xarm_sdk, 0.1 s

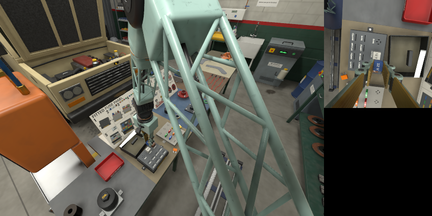R 391 626 128, 2 1 -100, 0 100 1, 27. Camera 47 260 871, 60 44 -67, 59 -80 0
arm.set_servo_cartesian([391.3, 626.3, 128.2, 179.5, 1.4, -179.9])
arm.set_gripper_position(129)

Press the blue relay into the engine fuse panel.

arm.set_servo_cartesian([335.1, 619.7, 121.2, 180.1, 0.2, -179.8])
arm.set_gripper_position(0)
